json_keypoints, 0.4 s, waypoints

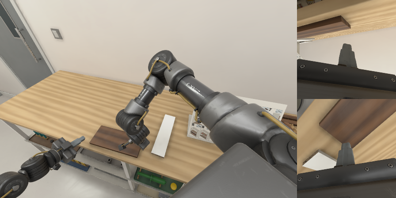R 455 -180 64, 33 -14 -93, 92 28 28, 0. L 615 83 83, 49 -79 -37, 86 37 35, 0. Base. Head -31 42. Camera 122 -42 697, 64 -38 -67, -51 -86 0
{"right": {"points": [414.9, -163.2, 176.5, 445.6, -182.4, 61.7, 463.9, -176.8, 67.3]}, "left": {"points": [555.5, 177.6, 127.6, 623.3, 86.8, 86.9, 606.2, 79.4, 79.8]}, "base": [0.0, 0.0, 0.000], "head": [-0.539, 0.732]}

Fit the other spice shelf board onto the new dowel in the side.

{"right": {"points": [394.8, -179.7, 162.8, 425.5, -202.8, 48.7, 440.2, -189.2, 51.7]}, "left": {"points": [613.6, 130.0, 112.6, 678.0, 49.0, 51.0, 661.5, 37.7, 51.7]}, "head": [-0.541, 0.732]}
